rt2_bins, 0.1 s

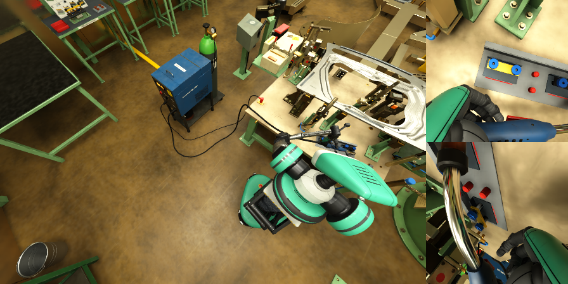R 593 -53 805, 13 90 42, 9 41 -91, 46, tips 15 4 124, 15 88 125, 6 44 74, -10 40 66, -22 39 60. L 571 15 839, 8 -79 -61, -33 -59 73, 27, tips 14 -27 124, 21 -69 125, 4 -69 126, -13 -67 122, -27 -67 109. Base. Camera -418 234 1976, 23 34 -91, 77 -64 -4

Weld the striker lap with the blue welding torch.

0 128 129 129 127 127 128 148 128 128 128 128 128 128 128 128 128 128 128 128 128 128 128 128 128 128 128 128 128 223 128 128 128 128 128 128 128 128 128 128 128 128 127 129 128 128 128 128
